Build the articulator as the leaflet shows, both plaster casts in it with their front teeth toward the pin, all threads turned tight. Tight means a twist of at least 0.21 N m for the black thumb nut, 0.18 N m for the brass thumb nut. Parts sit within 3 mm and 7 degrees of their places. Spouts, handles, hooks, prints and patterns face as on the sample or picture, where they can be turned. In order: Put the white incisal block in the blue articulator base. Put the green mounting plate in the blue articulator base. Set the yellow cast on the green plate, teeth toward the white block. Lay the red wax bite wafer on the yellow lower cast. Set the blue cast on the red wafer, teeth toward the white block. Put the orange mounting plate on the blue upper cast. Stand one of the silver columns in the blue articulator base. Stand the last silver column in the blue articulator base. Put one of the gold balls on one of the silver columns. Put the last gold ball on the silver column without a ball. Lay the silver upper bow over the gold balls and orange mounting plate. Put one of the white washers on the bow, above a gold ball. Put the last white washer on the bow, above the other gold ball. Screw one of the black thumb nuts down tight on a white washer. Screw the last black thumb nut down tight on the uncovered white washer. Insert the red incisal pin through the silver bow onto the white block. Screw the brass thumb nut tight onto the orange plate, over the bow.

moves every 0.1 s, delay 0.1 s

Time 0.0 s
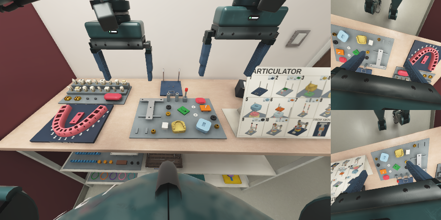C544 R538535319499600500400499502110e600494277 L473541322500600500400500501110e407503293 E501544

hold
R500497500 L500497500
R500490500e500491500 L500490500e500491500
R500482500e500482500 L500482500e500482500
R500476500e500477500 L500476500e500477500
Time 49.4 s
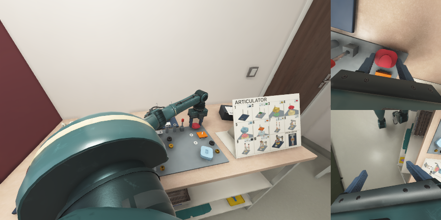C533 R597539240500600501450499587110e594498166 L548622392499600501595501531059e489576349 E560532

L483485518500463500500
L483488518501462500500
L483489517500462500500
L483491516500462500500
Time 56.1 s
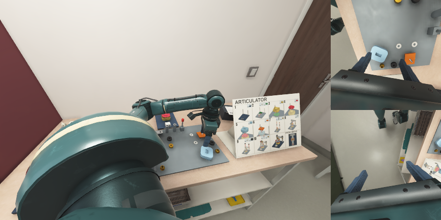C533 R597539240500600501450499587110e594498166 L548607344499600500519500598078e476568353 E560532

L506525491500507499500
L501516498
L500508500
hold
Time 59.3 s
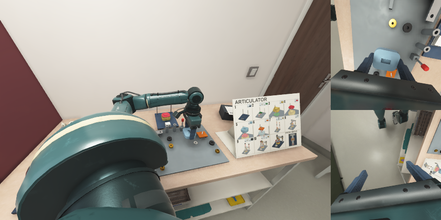C533 R597539240500600501450499587110e593498166 L530606355499600500483500599063e456560352 E560532

L457487532500472500500
L456488533500471500500
L457489533500471501500
L456490533500471501500
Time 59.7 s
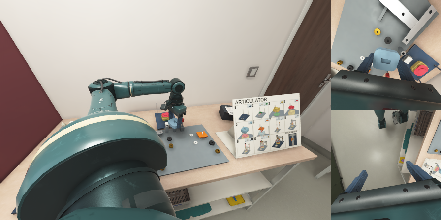C533 R597539240500600501450499587110e594498166 L510599371500600500440500580063e440544348 E560532

L456491533500471500500
L456492534501470500500e484477486
L456494533501471500500e488486489
L455496533500471501500e491489491
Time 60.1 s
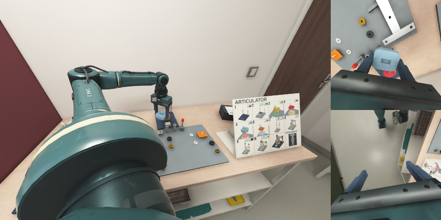C533 R597539240500600501450499587110e594498166 L491596385499600500412499548063e432532342 E560532

L455498533500471501500
L456501533500471500500
L457506532501471500500
L459510530501473501500
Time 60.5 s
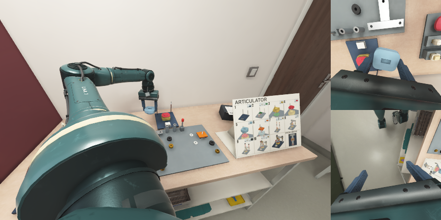C533 R597539240500600501450499587110e594498166 L472596398500600499400500508063e429528339 E560532

L469514523500480501500
L481516514500487500500
L492513507
L497506502
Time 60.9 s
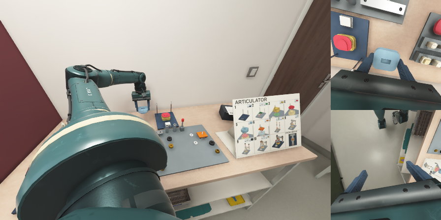C533 R597539240500600501450499587110e594498166 L461602407499600500402499481063e430530340 E560532

L500502500500500500500
hold
hold
hold
B504499500
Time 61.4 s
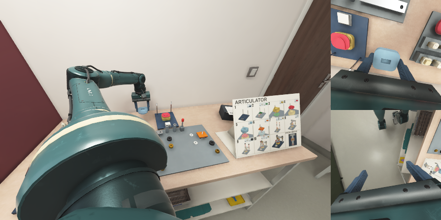C533 R597539240500600501450499587110e594498166 L461603407499600500402499480063e430531341 E560532

B514495500
L501500500 B529491500
B542487500
B552484500
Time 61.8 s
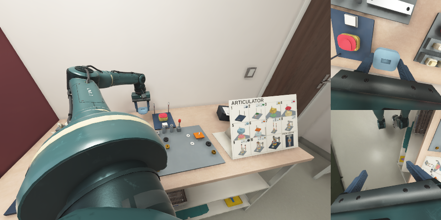C533 R597539240500600501450499587110e594498166 L461603407500600500402500481063e431531341 E560532

B555482501
B554483501
B547485500
B535489500
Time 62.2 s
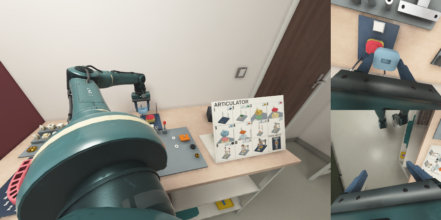C533 R597539240500600501450499587110e593498166 L461603407499600500402499481063e430531341 E560532

B520494500
hold
hold
hold
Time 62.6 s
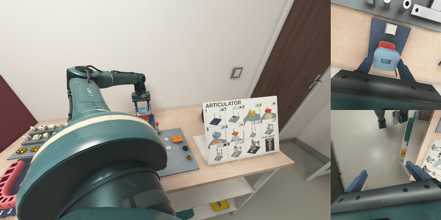C533 R597539240500600501450499587110e594498166 L461603407499600500402499481063e430531341 E560532

hold
hold
hold
hold
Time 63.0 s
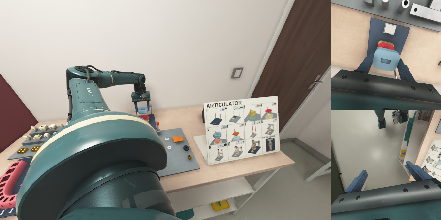C533 R597539240500600501450499587110e593498166 L461603407499600500402499481063e430531341 E560532

L500497500
L501497500
L502504500
L502514500
L502519500
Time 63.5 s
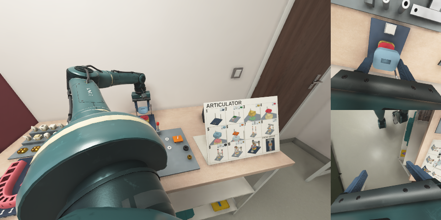C533 R597539240500600501450499587110e594498166 L461603407499600500402499481063e431531341 E560532

L501517500
L500511500
L500505500
hold
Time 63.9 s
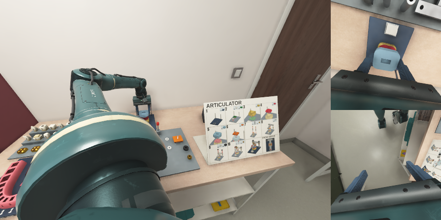C533 R597539240500600501450499587110e594498166 L461609407499600500402499481063e432533342 E560532

hold
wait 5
L500501499
L499503499
L499505499
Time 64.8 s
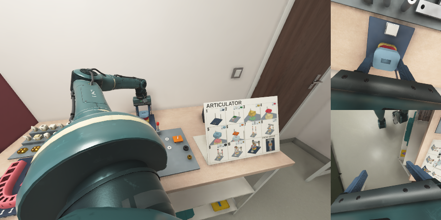C533 R597539240500600501450499587110e594498166 L462611407499600500402499481063e432533342 E560532

L499505499
L500505500
L500504500
L500503500
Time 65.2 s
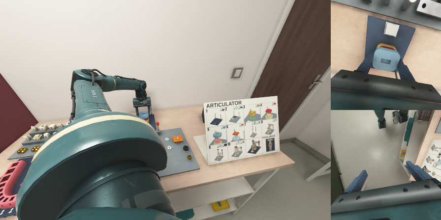C533 R597539240500600501450499587110e594498166 L461613407499600500402499481063e432533342 E560532

hold
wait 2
L500501500500500500512
hold
hold
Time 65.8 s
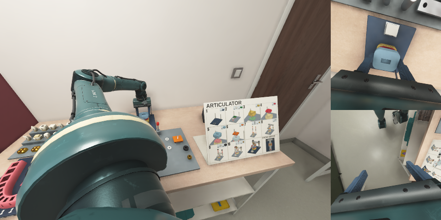C533 R597539240500600501450499587110e594498166 L461613407499600500402499481066e432534342 E560532

hold
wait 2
L500493500
L502485499
L509476493
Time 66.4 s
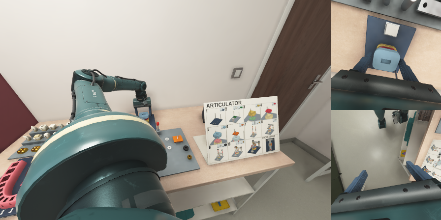C533 R597539240500600501450499587110e594498166 L461613407499600500402499481075e432533342 E560532

L518473485500500500493
L529475478
L537482471
L542489467
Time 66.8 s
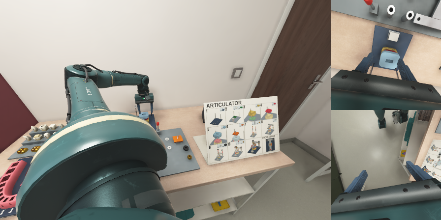C533 R597539240500600501450499587110e594498166 L466604403499600500402499480068e430529340 E560532

L543493466
L544497466
L543501466
L544505466
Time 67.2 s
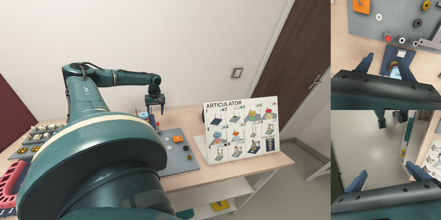C533 R597539240500600501450499587110e594498166 L484599389499600501402499480068e430529340 E560532

L543508467
L542513468
L541518469
L536527472499499500500
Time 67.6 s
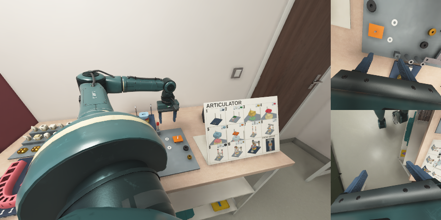C533 R597539240500600501450499587110e594498166 L504602374499600501402499480068e436537345 E560532

L529533478
L517532486
L508527494
L502517499
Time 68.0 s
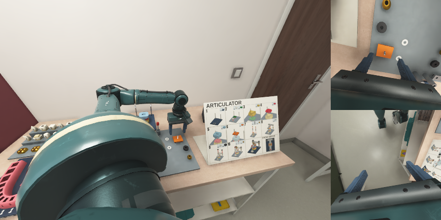C533 R597539240500600501450499587110e593498166 L516615364499600500402499480068e444551350 E560532

L500509500
hold
L500500500
hold
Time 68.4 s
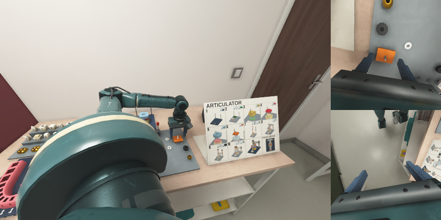C533 R597539240500600501450499587110e594498166 L517619364499600500402499480068e445553350 E560532

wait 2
L500504500
L500509501
L501513501
L501514500
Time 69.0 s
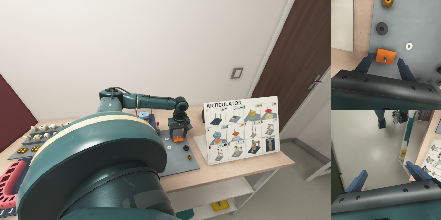C533 R597539240500600501450499587110e594498166 L517622364499600500402499480068e445553350 E560532

L500510500
L500505500
hold
hold
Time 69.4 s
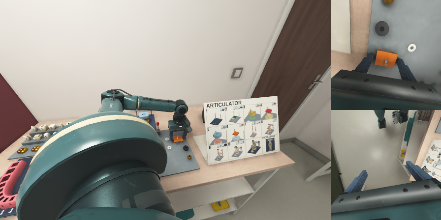C533 R597539240500600501450499587110e594498166 L517625364499600500402499480068e446555350 E560532

L500500500501500500478
hold
L500500500500500500500
hold
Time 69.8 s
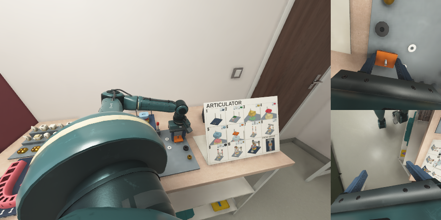C533 R597539240500600501450499587110e594498166 L517625364499600501402499480053e446555350 E560532

hold
hold
L500493500500500500490
L498486502
L493478511
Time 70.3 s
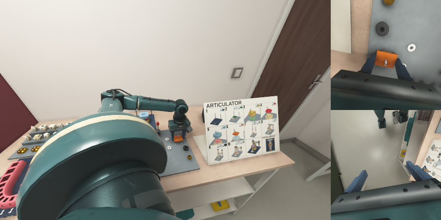C533 R597539240500600501450499587110e594498166 L517624364499600500402499480053e446555350 E560532

L486473522
L479472532
L474475536
L470479537
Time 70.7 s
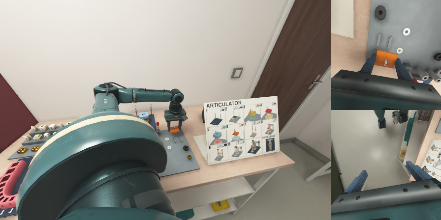C533 R597539240500600501450499587110e594498166 L511613374499600500402499480052e442548349 E560532

L467482537
L464484536500501500500
L461485534
L459487531
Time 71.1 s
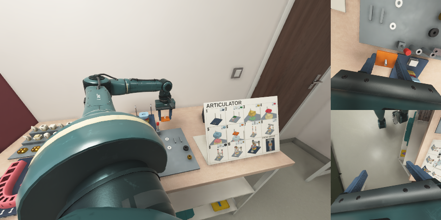C533 R597539240500600501450499587110e594498166 L496605389499600500402499481052e437539346 E560532

L457489529
L455492526e491488492
L454495523e491490492
L453499520e492490492
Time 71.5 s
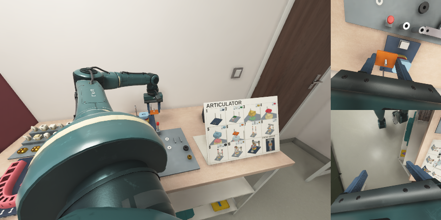C533 R597539240500600501450499587110e594498166 L481601400499600500402499481052e434533343 E560532

L456504516e494493494
L468511510
L483515505
L493512502
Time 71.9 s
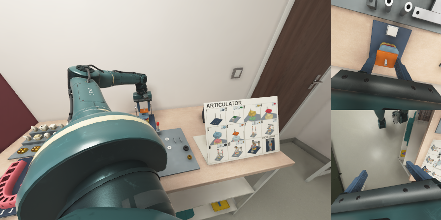C533 R597539240500600501450499587110e594498166 L462604407499600500402499481052e431530341 E560532

L499507500
L500502500
hold
hold
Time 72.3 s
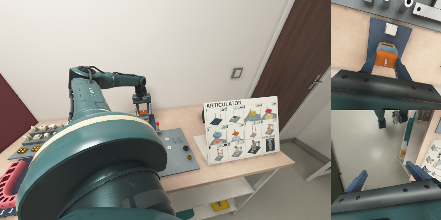C533 R597539240500600501450499587110e594498166 L461606407499600500402499481052e431531342 E560532

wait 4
L500501500
L500503499
L500505499
L500505499
L500505500
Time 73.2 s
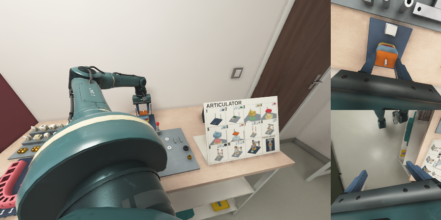C533 R597539240500600501450499587110e594498166 L461607407499600500402499481052e431531342 E560532

L500505500
L500504500
L500502500
hold
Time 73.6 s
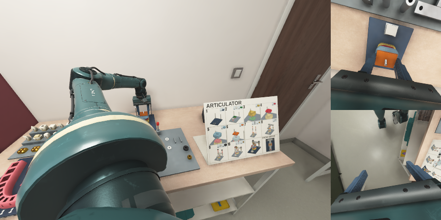C533 R597539240500600501450499587110e594498166 L461609407499600500402499481052e432532342 E560532

hold
hold
L500501500500500500512
hold
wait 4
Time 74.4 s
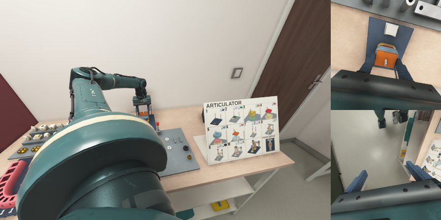C533 R597539240500600501450499587110e594498166 L461610407499600500402499481060e432532342 E560532

hold
hold
L500493499
L500486496500498500469
L501482482500490499500
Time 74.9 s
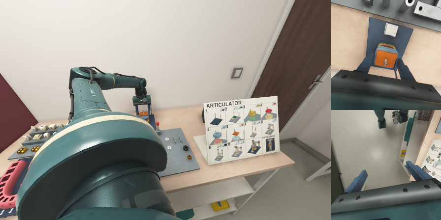C533 R597539240500600501450499587110e594498166 L461608406499600500402499480064e432531342 E560532

L502483466500481499500
L502489453500475500500
L502496446500471500500
L503505446499470500500
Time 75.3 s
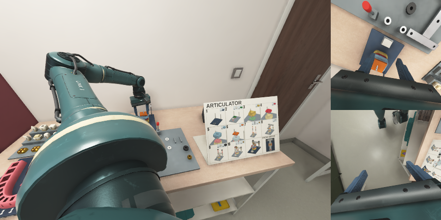C533 R597539240500600501450499587110e594498166 L462602391499600501411500454055e426520334 E560532

L503510450499472500500
L502516463499480500500
L500518479499489500500
L500515492499495499500
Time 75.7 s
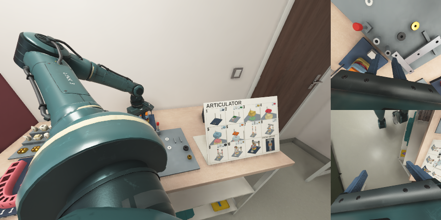C533 R597539240500600501450499587110e594498167 L463607373499600500432499427033e424510326 E560532

L501508498
L500503500500500500500
hold
hold
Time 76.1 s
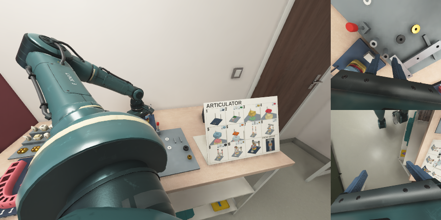C533 R597539240500600501450499587110e594498166 L463610372500600500434499425033e424510326 E560532

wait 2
L501504500
L501509500
L500517501
L500521501
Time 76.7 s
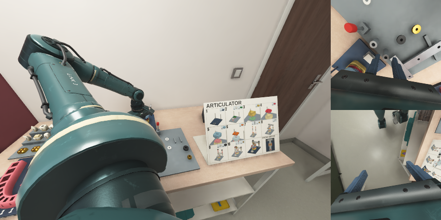C533 R597539240500600501450499587110e594498166 L463612372500600500434499425033e425511327 E560532

L500520500
L500514500
L500509500
L500505500
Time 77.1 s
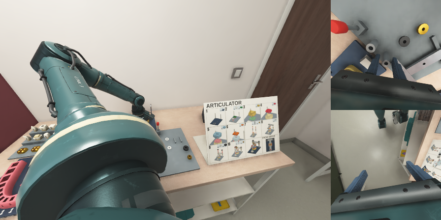C533 R597539240500600501450499587110e594498166 L463620372500600500434499425033e426515331 E560532

hold
hold
L500500500500500500478
hold
